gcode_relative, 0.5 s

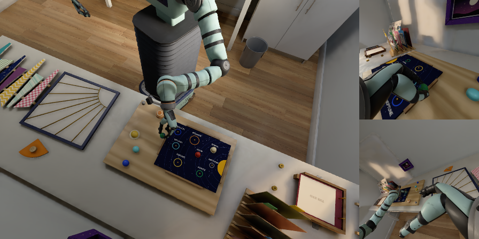R 394 -41 329, -45 86 -24, 88 38 -28, 81, tips 13 -10 103, 18 89 104, 3 90 105. L 524 500 81, 59 -1 -81, -1 -100 0, 8, tips 13 -24 104, 14 -53 105, 5 -37 54. Base. Camera 708 705 807, -35 -25 -90, -69 72 7

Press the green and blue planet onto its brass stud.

T1 G91 G1 X0.1 Y0.3 Z0.0
T2 G91 G1 X-0.3 Y108.1 Z5.2 A0.0 B0.2 C8.5 S0.0
